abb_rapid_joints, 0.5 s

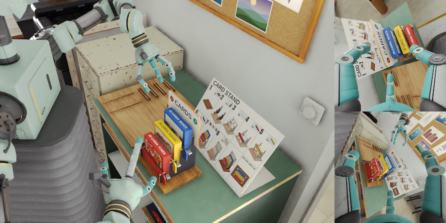R joints 23 55 -1 103 164 -93 44, 422 -251 366, 8 99 -11, 97 -5 26, 142, tips 0 -82 147, 71 41 147, -71 41 147. L joints 107 53 -88 127 108 -79 137, 480 140 371, 44 -37 -81, -78 -61 -14, 99, tips 0 57 147, 50 -29 147, -50 -29 147. Torso joints 450. Base. Camera 527 -797 1017, -2 76 -64, 100 3 1
T_ROB_R: MoveAbsJ [23.0,55.1,-1.5,103.0,164.2,-93.2,43.9], vmax, fine, tool0;
T_ROB_R: g_MoveTo 142.1;
T_ROB_R: Set_thumb [0.0,-81.9,146.7];
T_ROB_R: Set_index [70.7,40.8,146.7];
T_ROB_R: Set_middle [-70.7,40.8,146.7];
T_ROB_L: MoveAbsJ [106.9,52.7,-88.2,127.3,108.4,-79.3,137.2], vmax, fine, tool0;
T_ROB_L: g_MoveTo 99.4;
T_ROB_L: Set_thumb [0.0,57.4,146.8];
T_ROB_L: Set_index [50.1,-28.8,147.0];
T_ROB_L: Set_middle [-50.0,-28.9,146.8];
Set_torso [450.4];
Set_base [0.0,0.0,0.0];

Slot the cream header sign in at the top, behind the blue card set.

T_ROB_R: MoveAbsJ [23.2,55.0,-1.7,102.8,164.1,-93.2,43.9], vmax, fine, tool0;
T_ROB_R: Set_thumb [0.0,-81.8,146.7];
T_ROB_R: Set_middle [-70.7,40.8,146.8];
T_ROB_L: MoveAbsJ [109.7,59.6,-88.0,137.7,110.9,-80.5,141.2], vmax, fine, tool0;
T_ROB_L: g_MoveTo 100.0;
T_ROB_L: Set_thumb [0.0,57.7,146.8];
T_ROB_L: Set_index [50.4,-29.1,147.0];
T_ROB_L: Set_middle [-50.3,-29.1,146.7];
Set_base [0.1,0.1,0.0];
